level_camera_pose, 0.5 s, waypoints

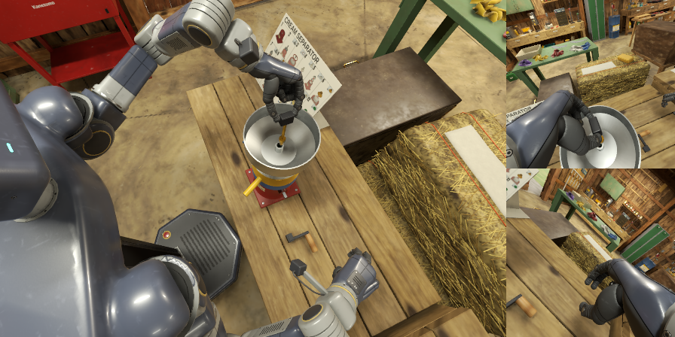R 237 646 8, 20 97 15, 77 -25 59, 32, tips 15 24 124, 24 70 125, 6 70 125, -10 40 66, -22 39 60. L 70 421 318, 16 90 -41, -93 0 -37, 17, tips 15 -24 124, 15 -69 126, 6 -44 70, -10 -41 63, -21 -39 57. Base. Camera 864, -1 92 40, 100 1 0
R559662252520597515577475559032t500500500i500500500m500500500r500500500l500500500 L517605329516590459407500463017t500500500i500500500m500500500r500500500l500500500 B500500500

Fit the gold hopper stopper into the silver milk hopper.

Rl500500499 L517610329516590459407500462002t500497500i500503499l500500501
